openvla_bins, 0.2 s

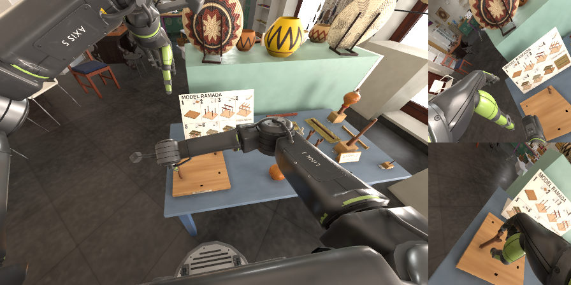R -161 90 611, -1 69 72, -16 -72 68, 23, tips 15 20 124, 15 73 125, 6 42 68, -10 42 59, -22 39 56. L -129 -184 417, 0 67 74, 14 73 -67, 96, tips 15 12 123, 21 -106 124, 4 -106 125, -13 -107 122, -28 -104 102. Base. Head -8 48. Camera 1422, 0 -67 -74

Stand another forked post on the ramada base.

137 117 119 128 130 131 63 128 128 129 128 128 128 128 127 131 128 128 126 128 129 129 128 128 128 128 128 128 255 128 128 128 128 128 128 128 128 128 128 128 128 128 128 128 128 128 128 128 128
